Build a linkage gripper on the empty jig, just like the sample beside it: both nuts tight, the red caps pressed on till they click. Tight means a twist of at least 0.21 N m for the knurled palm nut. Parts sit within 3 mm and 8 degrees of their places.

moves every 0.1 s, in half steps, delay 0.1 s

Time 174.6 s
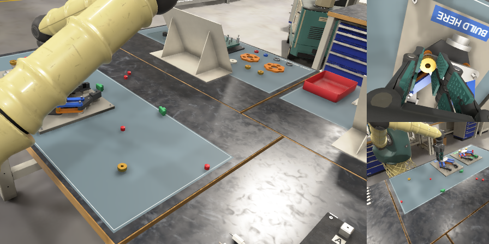C533 R399639497500600500442500582025e481528428

R498500498500610500500
R498500498500612498500e457452497
R498500498500612498500
R498500500500610500500
R498500498500610500500e444450495
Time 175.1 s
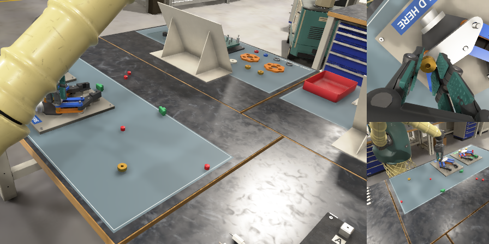C533 R398639497500600500532500595025e472517427

R498500498500610498500
R498500498500610498500e432450493
R498500498500610500500
R500500498500610500500
R500500498500610498500e414452493
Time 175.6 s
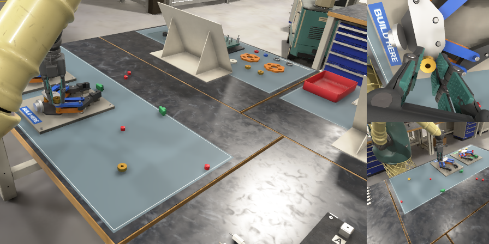C533 R398639497499600500599501511025e451501424

R500498500500610498500
R500498500500610498500
R500498500500608498500e406466495
R500498500500608498500
R500498500500608498500e404474493
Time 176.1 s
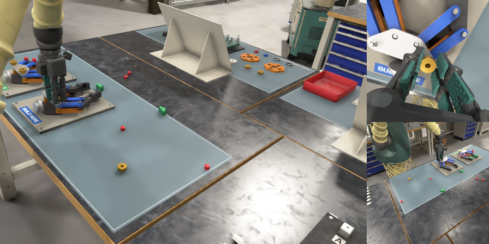C533 R398639497499600500559501420025e427492423

R500498500499608496500
R500498500499608496500e402486493
R500498500499608496500
R500496500500582498500
R500496500500538498500
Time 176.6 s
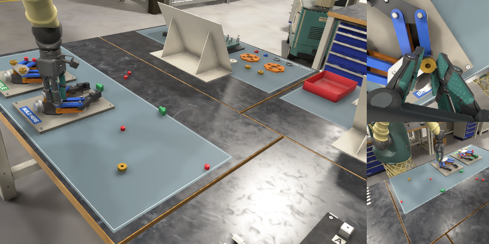C533 R398639497499600500463500407025e404489421

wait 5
R502494500
hold
hold
R500500500
hold
hold
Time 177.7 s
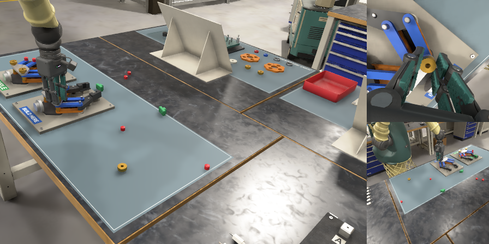C533 R398639497500600500455500411025e402489422

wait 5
R500498500500498500510
R502496500500490500508
R500496500500454500500
R500498498500416500500
R500500500500398500500e584508505
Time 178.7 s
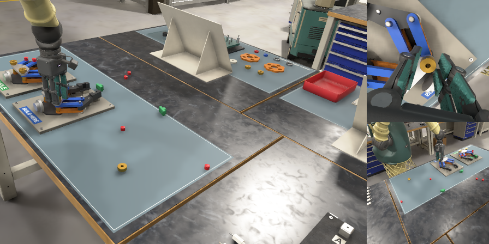C533 R398639497500600500478500402033e410489421

R500500500500396500500
R498502500500396500500e590518506
R498500500498398500500
R500500500498398500500
R500500500500398500500e588530506
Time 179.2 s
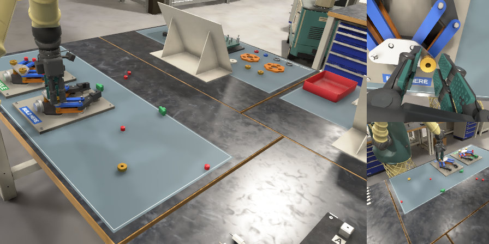C533 R398639497500600500570500429033e434494423

R498502498500398500500
R500500500498396500500
R500500500498396500500e582544507
R498500500500396502500
R498502498500398502500e572548507
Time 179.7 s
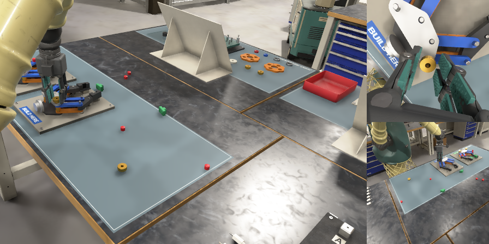C533 R398639497501600500599499511033e452502425

R498502498500398500500
R498500500500396500500e560550509
R498500500498396500500
R500500500498398500500e552552508
R498500500500396500500
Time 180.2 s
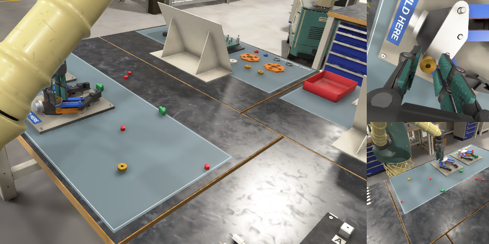C533 R398639497500600500536500593033e472519427

R498500500500396502500e543546503
R498500498500396500500
R500502500500398500500e535546507
R498500500500398500500
R500502500498396500500e529542505
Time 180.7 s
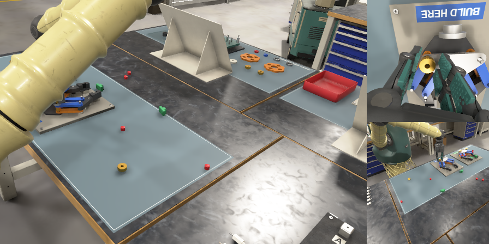C533 R398639497500600500442500581033e482530428

R500500498498396500500
R500500500500396500500e523540504
R498500500500404502467
R498500500500438500500
R498500500500482500500
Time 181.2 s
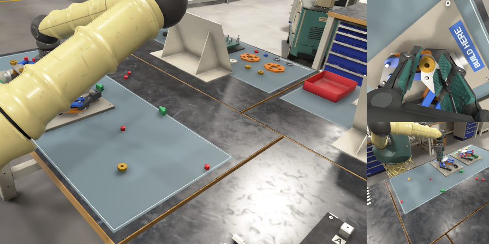C533 R399639497500600500400500502025e488539429

R496500501500538500500e496492499
R496500501500582500500
R496500501500600500500e479466497
R496500501500602500500
R498500500500602500500e475462496
